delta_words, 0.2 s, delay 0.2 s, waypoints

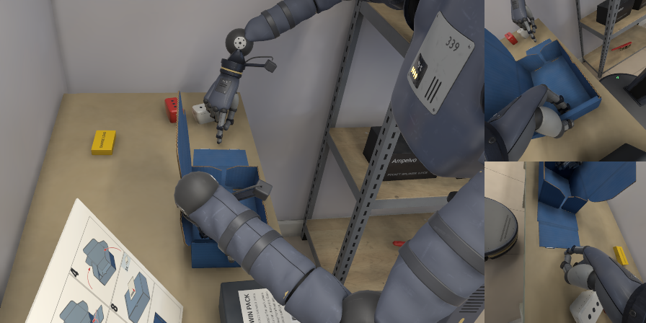R 13 693 1021, 8 99 15, -47 17 -87, 0, tips 33 78 95, 29 110 121, 5 40 64, -10 37 59, -22 37 54. L 33 683 571, 27 94 -21, 4 -23 -97, 4, tips 15 -32 125, 23 -51 124, 8 -52 123, -10 -43 54, -22 -42 50. Base. Camera 723, 5 63 78, 100 -8 0

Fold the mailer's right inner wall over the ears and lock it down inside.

R down 12 near 4 tipaway 0t500500500i500500500m500500500r500500500l500500501 L right 4 down 11 near 4 tipnear 1 tipright 1 close 4t503465485i497512494m496512494r500502502l500500500 B500500500
